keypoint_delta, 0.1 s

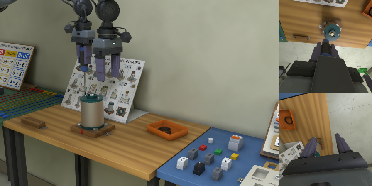R -99 225 1027, 1 100 0, -56 1 -83, 62. L -221 219 1273, 0 100 0, 78 0 -63, 30. Base. Camera 514, 0 27 96, 100 -1 0

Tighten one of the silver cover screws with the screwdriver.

R500500500499500500499500500 L500498500479500520521500480 B500500500
